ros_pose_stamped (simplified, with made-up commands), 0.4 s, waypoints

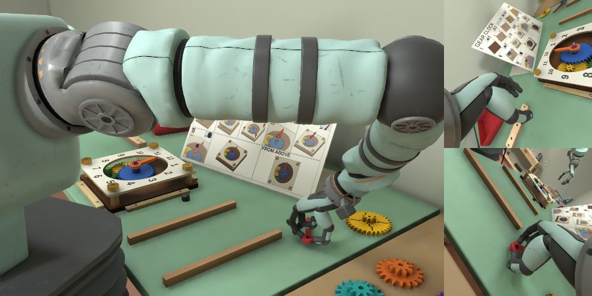R 375 -383 9, 0 0 -100, 27 96 0, 8, tips 14 24 90, 15 53 92, 6 37 55. L 589 249 153, 0 -1 -100, -53 85 -1, 40, tips 13 -13 104, 20 -66 105, 5 -65 105. Base. Camera -313 -547 461, 84 42 -36, 44 -90 -2
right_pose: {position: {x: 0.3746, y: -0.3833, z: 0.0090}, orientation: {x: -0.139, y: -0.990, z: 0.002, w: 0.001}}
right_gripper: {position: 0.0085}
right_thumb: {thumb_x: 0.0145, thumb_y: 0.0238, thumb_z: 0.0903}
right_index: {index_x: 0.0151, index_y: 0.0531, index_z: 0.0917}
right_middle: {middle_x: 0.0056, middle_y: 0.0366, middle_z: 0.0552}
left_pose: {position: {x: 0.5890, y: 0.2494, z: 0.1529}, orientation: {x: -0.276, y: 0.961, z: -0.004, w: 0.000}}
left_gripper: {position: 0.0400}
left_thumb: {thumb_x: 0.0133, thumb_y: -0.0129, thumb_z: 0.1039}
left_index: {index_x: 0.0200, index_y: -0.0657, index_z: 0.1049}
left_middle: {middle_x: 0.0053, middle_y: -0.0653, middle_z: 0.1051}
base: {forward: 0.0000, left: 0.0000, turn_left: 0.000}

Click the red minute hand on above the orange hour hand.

right_pose: {position: {x: 0.3911, y: -0.3059, z: 0.0341}, orientation: {x: -0.216, y: -0.976, z: 0.003, w: 0.003}}
right_gripper: {position: 0.0000}
right_thumb: {thumb_x: 0.0143, thumb_y: 0.0257, thumb_z: 0.0892}
right_index: {index_x: 0.0149, index_y: 0.0486, index_z: 0.0900}
right_middle: {middle_x: 0.0056, middle_y: 0.0376, middle_z: 0.0543}
left_pose: {position: {x: 0.5887, y: 0.2504, z: 0.1529}, orientation: {x: -0.276, y: 0.961, z: -0.004, w: 0.000}}
left_gripper: {position: 0.0399}
left_thumb: {thumb_x: 0.0132, thumb_y: -0.0131, thumb_z: 0.1039}
left_index: {index_x: 0.0203, index_y: -0.0650, index_z: 0.1049}
left_middle: {middle_x: 0.0051, middle_y: -0.0657, middle_z: 0.1049}
base: {forward: 0.0001, left: 0.0006, turn_left: 0.001}
